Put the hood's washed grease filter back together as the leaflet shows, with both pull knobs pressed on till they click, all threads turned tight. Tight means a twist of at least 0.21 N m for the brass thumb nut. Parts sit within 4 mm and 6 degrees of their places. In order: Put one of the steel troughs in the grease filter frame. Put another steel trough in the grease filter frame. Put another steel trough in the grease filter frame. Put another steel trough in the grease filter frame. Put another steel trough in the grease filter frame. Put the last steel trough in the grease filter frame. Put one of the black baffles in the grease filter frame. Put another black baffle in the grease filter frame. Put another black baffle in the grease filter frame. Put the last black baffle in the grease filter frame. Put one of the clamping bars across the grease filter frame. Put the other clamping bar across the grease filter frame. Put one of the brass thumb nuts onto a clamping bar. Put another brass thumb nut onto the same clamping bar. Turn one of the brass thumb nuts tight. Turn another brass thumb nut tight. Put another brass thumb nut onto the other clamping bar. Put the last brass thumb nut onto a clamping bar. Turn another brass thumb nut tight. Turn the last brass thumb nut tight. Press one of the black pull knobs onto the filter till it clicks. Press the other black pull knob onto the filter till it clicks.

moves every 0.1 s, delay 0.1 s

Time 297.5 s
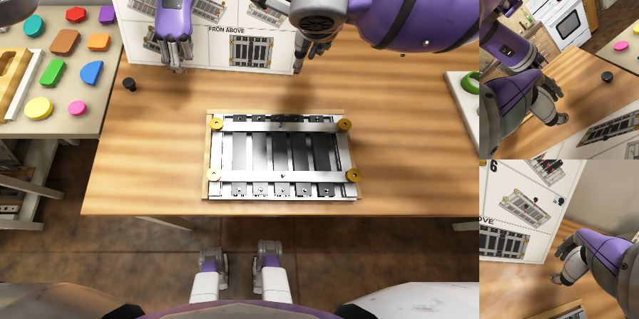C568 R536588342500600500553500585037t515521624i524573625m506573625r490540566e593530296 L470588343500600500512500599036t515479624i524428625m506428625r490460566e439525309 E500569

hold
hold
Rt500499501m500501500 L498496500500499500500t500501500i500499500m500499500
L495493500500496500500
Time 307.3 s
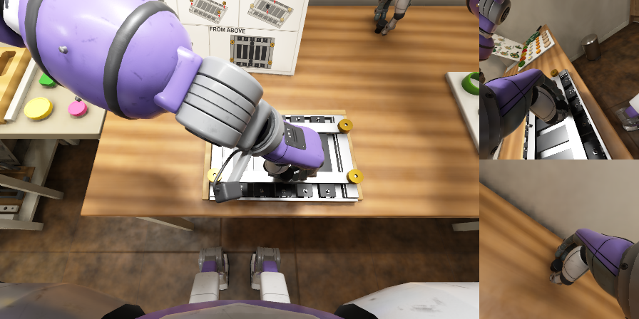C568 R598600387500600500501500600038t515520625i524573625m506574626r490540566e599536290 L523592280501600500400501494019t515472624i524438624m506439624r490457556e431527306 E500569

L500500500e501496500
L500498500
L500497500
L500496500
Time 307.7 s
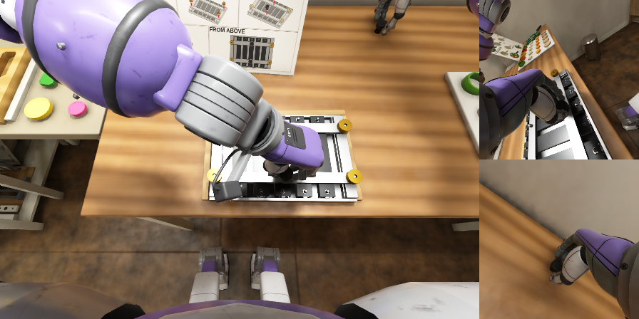C568 R598600387500600500501500600038t515520625i524573625m506574626r490540566e599536290 L523592280500600500400500494019t516472624i524438625m506439625r490457556e431526306 E500569

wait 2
R500500500t500507500i500497501m500495500 Lt501485496i499507498m500507497
Lt499500500i500501500m500501500
Rt500507499i500496500m500494499 Lt500501500i500499500m500499500
Rt500506500i500494500m500494500 Lt500501500i500498500m500498500
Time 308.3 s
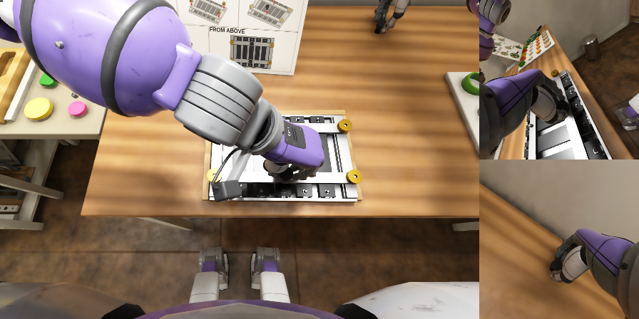C568 R597600387500600500501500600029t515526625i524570626m506569626r490540566e599536290 L523592280500600500400500494021t515473625i524437625m506437626r490457556e430525306 E500569

Rt500505500i500494500m500495500 Lt500501500i500498500m500498500
Rt500501500i500495500m500498500 Lt500502500i500497500m500497500
Rt500499500i500496500m500501500 L500501500t500506500i500493500m500492500r500501504
Rt501513496i499495498m500494498r500500499 Lt500505500r500502506
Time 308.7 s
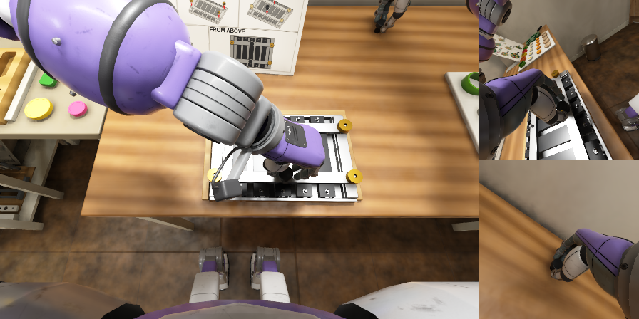C568 R597600387500600500501500600023t515528625i524565626m506566626r490540566e599536290 L523591280500600500400500494026t515475625i524434625m506434626r490457556e431525306 E500569

Rt502524492i498491497m499490496r500500497 Lt500503500r500503507
Rt502520494i499493498m499491497 Lr500501506
Rt502520494i499491498r500500497 Lr500500504
Rt503521493i499490497m500490496r500500497
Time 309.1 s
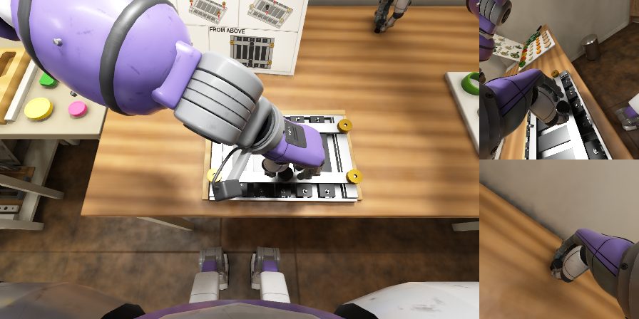C568 R597600387500600500501500600020t515530624i524565626m506565625r490540563e599536290 L523591280500600500400500494036t515479625i524428625m506428626r490460564e431525306 E500569

R500499500 L500499500r500500501
R500497500r500500497 L500497500r500500501
R500492500i498490497 L500495500
R500487500r500501497 L500492500
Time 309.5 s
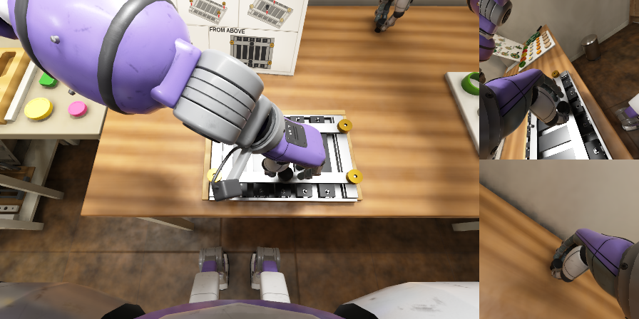C568 R597599387500600500501500600019t515530624i524564626m506565625r490540560e599536290 L523591280500600500400500494036t515479625i524428625m506428626r490460566e431525306 E500569

R499480499500499500500 L499488500
R496474496500498500500e510484495 L499484501
R490472490500495500500r500501498 L497481503
R484475482500490500500t502521493i498489497m500489496 L494480506
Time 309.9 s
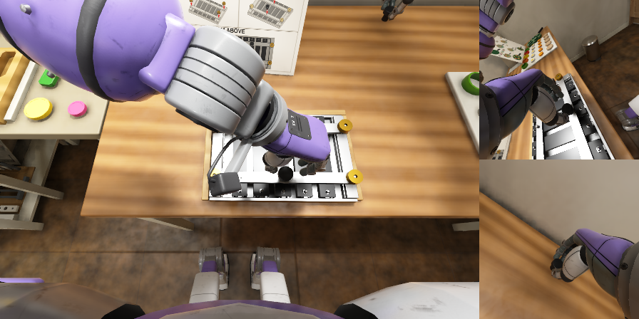C568 R596589386500600500498500600019t515530624i524564626m506565625r490541557e602531289 L523584280500600500400500494036t515479625i524428625m506428626r490460566e430520306 E500569

R477479474500486500500r500501499 L489481511
R471488468499483500500t503524491i498488496m499488495 L484484516
R467494465499481500500t503527490i498486495m499487494r500501500 L479488518
R464497461499479501500t503528489m499486494 L473492519e469485482
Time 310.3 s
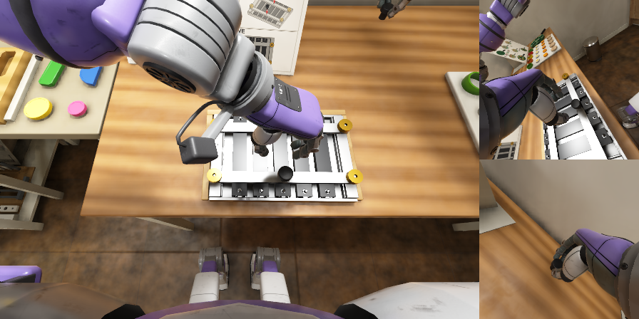C568 R585582374501600500476500597019t515531624i524564626m506565625r490543556e610527280 L517577286500600500400500494036t515479625i524428625m506428626r490460566e423512303 E500569

R463499461500479501500 L468496516e467491479
R463501460500478501500 L465498514
R463503459499478501500 L463500512
R463500460499478500500 L462500512
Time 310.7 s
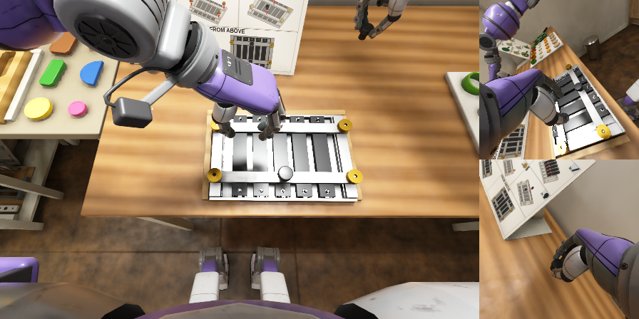C568 R569582357500600501447499585019t514531624i524564625m506565625r490543556e616527272 L502575293501600500400501494036t515479625i524428625m506428626r490460566e408509294 E500569

R463500460499479500500e504497493 L462501510
R463500461499479501500 L463500509
R463500461499478501500 L463500509
R463501460499478500500 L461500509
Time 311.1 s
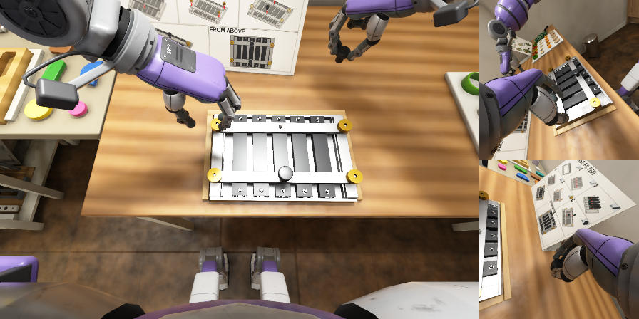C568 R553582340500600501423500564019t514531624i524564625m506565625r490543556e619526268 L486575297501600500400501494036t515479625i524428625m506428626r490460566e393512281 E500569

R464500460499479500500 L462500508
R463501460499479501500 L462501508e482505469
R463501460499478501500 L463501508
R464500461499479500500e493500513 L467500508
